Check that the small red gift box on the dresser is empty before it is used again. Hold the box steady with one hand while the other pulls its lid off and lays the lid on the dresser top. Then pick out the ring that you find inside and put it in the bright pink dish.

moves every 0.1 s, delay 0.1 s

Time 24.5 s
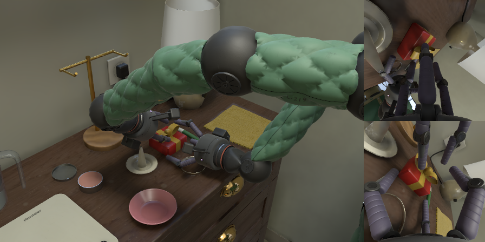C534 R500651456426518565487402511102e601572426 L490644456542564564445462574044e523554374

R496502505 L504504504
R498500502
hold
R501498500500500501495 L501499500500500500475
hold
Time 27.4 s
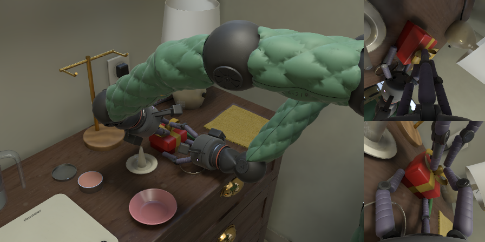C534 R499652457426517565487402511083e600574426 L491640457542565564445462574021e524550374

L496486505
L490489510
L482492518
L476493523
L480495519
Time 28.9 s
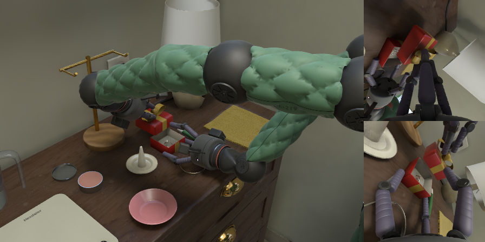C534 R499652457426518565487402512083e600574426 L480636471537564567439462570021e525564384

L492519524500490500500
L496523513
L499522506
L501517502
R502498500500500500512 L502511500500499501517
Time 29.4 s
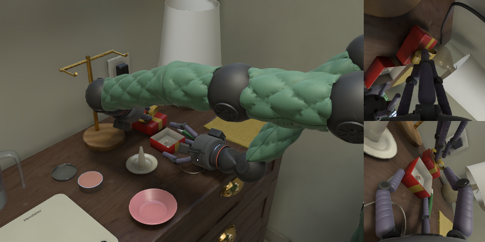C534 R499652457426518565487402512083e600574426 L477645477531564570433462564021e527576388

hold
hold
hold
hold
hold
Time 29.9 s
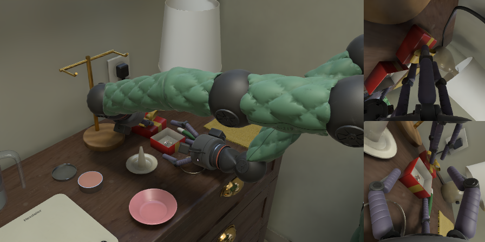C534 R499652457426518565487402512095e600574426 L477646477530564570433462564038e527577388

hold
hold
hold
hold
L504497498
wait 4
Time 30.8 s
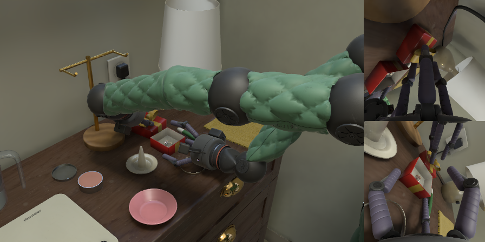C534 R499652457426518565487402511095e600574426 L477646477530564570433462564038e527576388

hold
R508493496 L503489496
R515488491 L503481493500501501500
R526481488496500496500e507464502 L504476491497504504500
R536476486493500492500e507444506 L507477490494508507500
R545472488490500489500e511430510 L509481490491512510500
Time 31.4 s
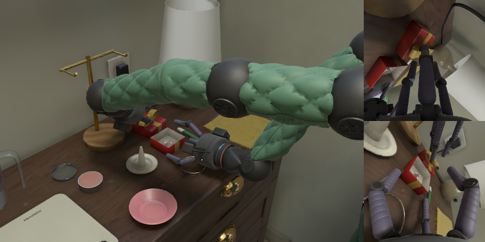C534 R504649455426520565485402513095e602564426 L478642475531566569435461566038e526567386

R553472491489500488500 L510484490489514512500
R558471495488500487500 L512486489488515513500
R562471499488501487500 L514489488487516513500
R561472502490501488500 L515490488487517514497
R552477503492501490500 L516494488486517514500
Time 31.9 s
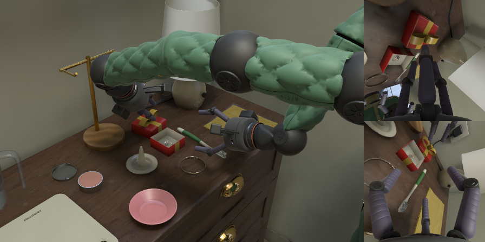C534 R524638452431541560469409527095e613537431 L481637471531580552456464582038e528557388

R539484504494500493500 L517496489487517515500
R523491503 L517499489486517515500
R512495502 L518502489487517515496
L517504488486517514500
L518506488486517514500
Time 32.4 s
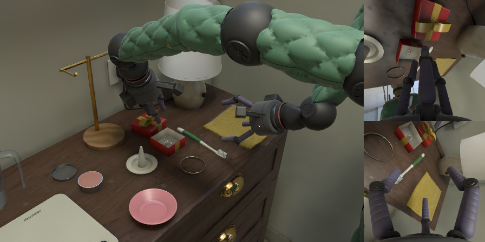C534 R536633453435550557462413533095e621529433 L487637467523593530482473595034e532547392

L517508489486517514500
L516511490487517515500
L515514490487517515500
L512514491488516514500
L509512493490514511500
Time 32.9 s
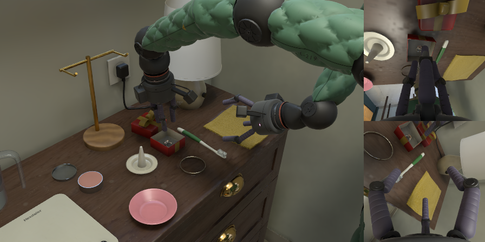C534 R536633453435550557462413533095e621529433 L493641463509599509509490599034e537542396

L506509495492510508500
hold
hold
L502499499
hold
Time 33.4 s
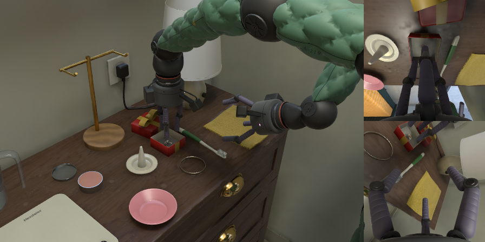C534 R536633453435550557462413533095e621529433 L495645461500600500520500598034e539542398

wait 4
L500499499
hold
hold
L500499500
hold
hold
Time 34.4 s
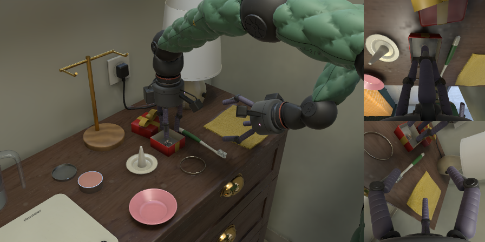C534 R536633453435550557462413533095e621529433 L495645461500600500520500598034e539542398

hold
L502503499
L502509499
L502517499
L502521500
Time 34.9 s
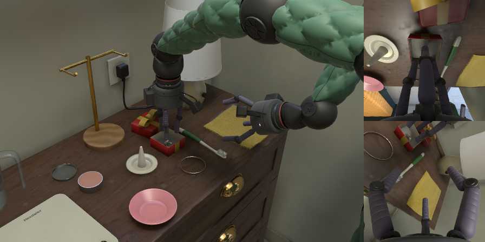C534 R536633453435550557462413533095e621529433 L495648461501600500520500598034e539544398

L501521500
L502519500
L501514499
L501510499
hold
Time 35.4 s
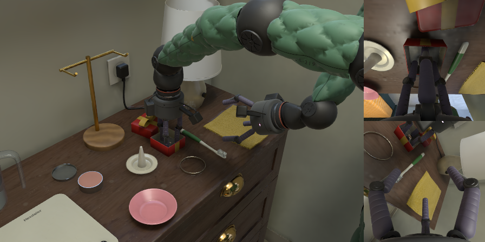C534 R536633453435550557462413533095e621529433 L495655461501600500520500598034e538549400

hold
L501499500
L501499500500500501482
hold
hold
hold
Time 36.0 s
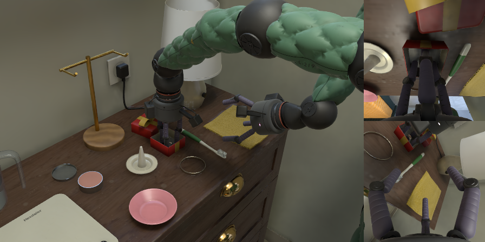C534 R536633453435550557462413533095e621529433 L495656461500600500520500598034e538550400

hold
hold
hold
hold
L501498499500500500492
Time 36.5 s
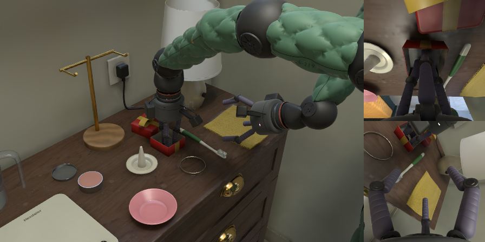C534 R536633453435550557462413533095e621529433 L495656461500600500520500598021e538550400

hold
hold
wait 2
Le504509500
Le507514500
L502498500
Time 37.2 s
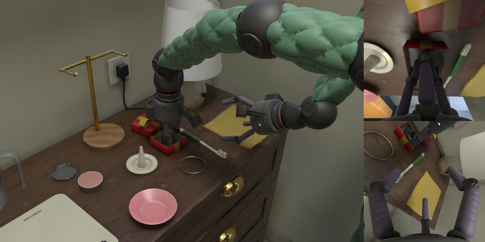C534 R536633453435550557462413533095e621529433 L495656461500600500520500598021e539551399

Le509516500
Le510518500
Le511519499
Le510520500
L501498499e511520499
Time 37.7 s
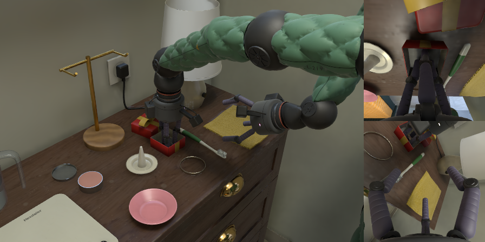C534 R536633453435550557462413533095e621529433 L495656462500600500520500598021e543556399

Le511522500
Le512523500
Le511524501
Le512526501
L501495499
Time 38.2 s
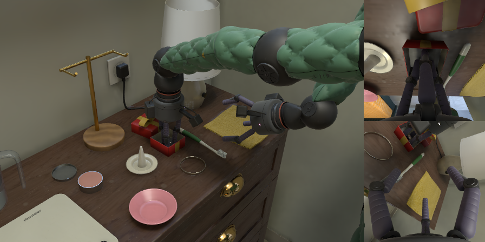C534 R536633453435550557462413533095e621529433 L495656461500600500520500598021e547564398

L502487499
L501476497501500501500e499483496
L500466492503500503500e499464486
L499462484505501505500
L499466475508501508500
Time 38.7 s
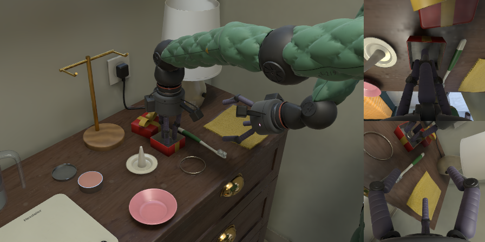C534 R536633453435550557462413533095e621529433 L494648460497600502520498598021e549557394

L498474468509501510500e509456458
L498481461511501511500e507455453
L497485453511501512500e506451448
L497488445512501513500e506452444
L498491439512501513500e510460442
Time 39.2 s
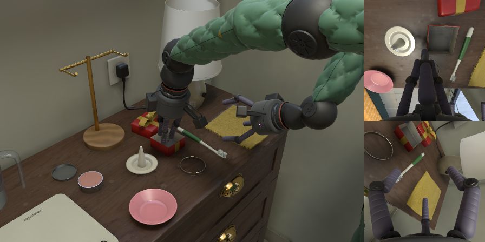C534 R536633453435550557462413533095e621529433 L493640444482597517522488597021e552537375

L498494436513501513500
L498498435512502513500
L498501435512502513500
L497504435512501514500
L497508436513501514500
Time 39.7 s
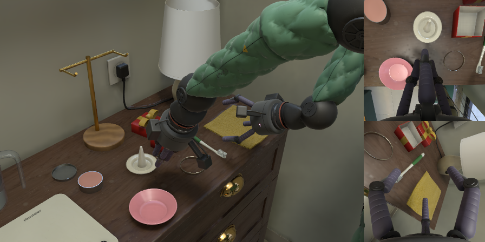C534 R536633453435550557462413533095e620529433 L491640419466588533528476593021e559528353

L497513439514501515500
L497516445514501515500e499507467
L499515458512501514500e495511476
L499511472509500511500
L500506485
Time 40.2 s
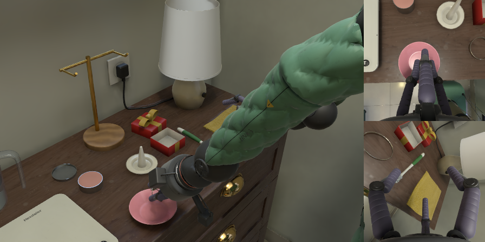C534 R536633453435550557462413533095e620529433 L490647398451572549535465587021e560530340

L500502493503500503500
hold
hold
hold
hold
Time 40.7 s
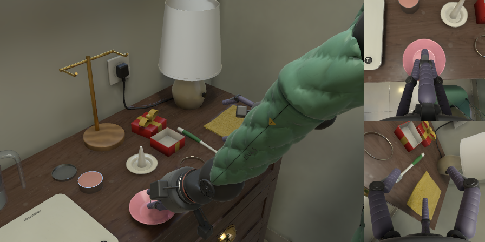C534 R536633453435550557462413533095e620529433 L489647397450571550535464586021e559531339

L502503501
L502508501e493506502
L502513501e490510503
L501513500e488511503
L502511500e490510503
L502507500500500501512
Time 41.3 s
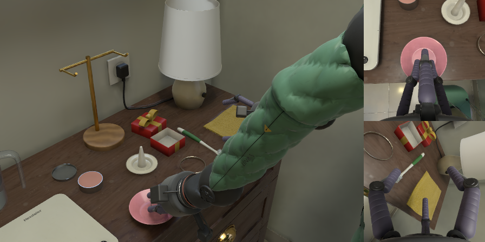C534 R536633453435550557462413533095e620529433 L490651397450571550536464586021e556533340

hold
hold
L502498500
hold
hold
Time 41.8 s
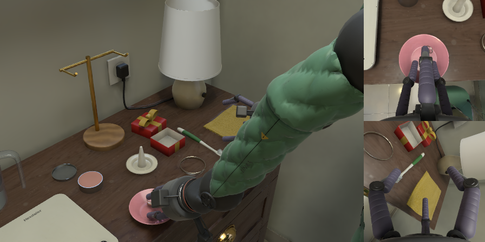C534 R536633453435550557462413533095e620529433 L490653397449570550536464586033e555534340

L501498500
hold
hold
hold
hold
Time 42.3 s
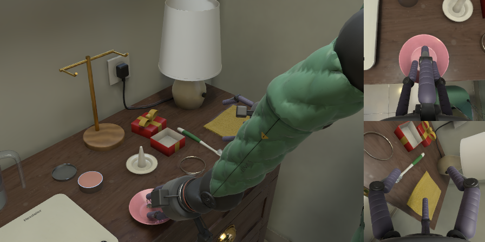C534 R536633453435550557462413533095e620529433 L490653397449570550536464586033e555534340

hold
hold
L502498501
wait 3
L502491499
L504482497500500500510
L506466494
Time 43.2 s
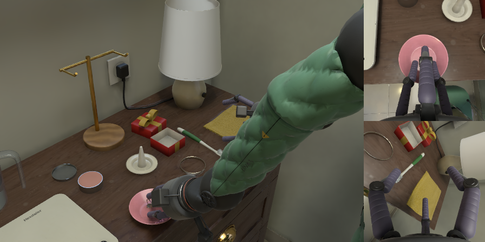C534 R536633453435550557462413533095e620529433 L490650397450570550536464586033e556533339

L509454492500500500523
L512446489
L514445488500500500528
L513452489
L511463492
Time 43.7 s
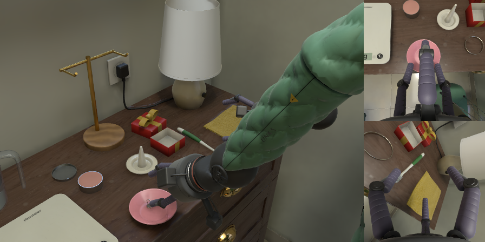C534 R536633453435550557462413533095e620529433 L494631393449570550536465586061e565517334

L507477495
hold
L502494499
hold
hold
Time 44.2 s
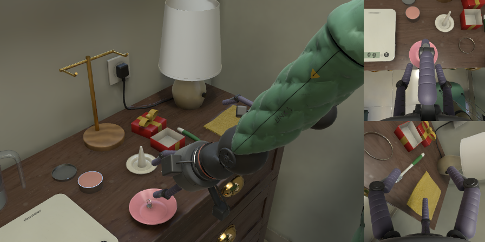C534 R536633453435550557462413533095e620529433 L495627392450571550536464586061e567513333

hold
hold
hold
hold
hold
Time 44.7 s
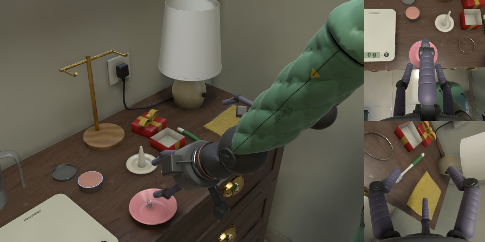C534 R536633453435550557462413533095e620529433 L495627392450570550536464586061e567513333

hold
hold
hold
hold
hold
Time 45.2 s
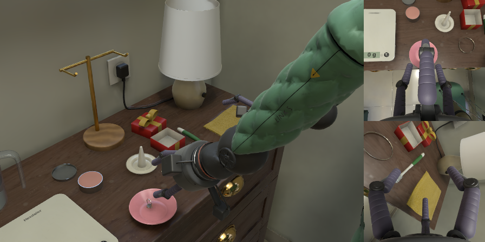C534 R536633453435550557462413533095e620529433 L495627392450570550536464586061e567513333

done
